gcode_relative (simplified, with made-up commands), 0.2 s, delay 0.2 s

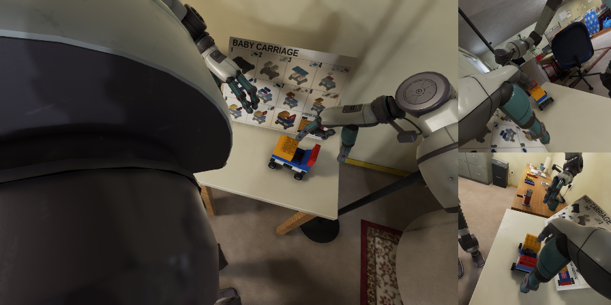R 497 240 915, -15 -13 -98, -56 83 -2, 77, tips 22 -8 153, 22 123 154, 9 55 93. L 318 474 941, 18 -36 -92, -41 82 -40, 119, tips 21 14 152, 30 -130 153, 6 -130 155. Base. Head 67 62. Camera 130 60 1445, 18 44 -88, 92 -38 0

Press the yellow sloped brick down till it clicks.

T1 G91 G1 X-4.8 Y6.1 Z5.3 A0.4 B-0.7 C-7.9 S62.1
T1 M100 (thumb) 0.1 4.0 0.2
T1 M100 (index) 0.0 -4.7 0.3
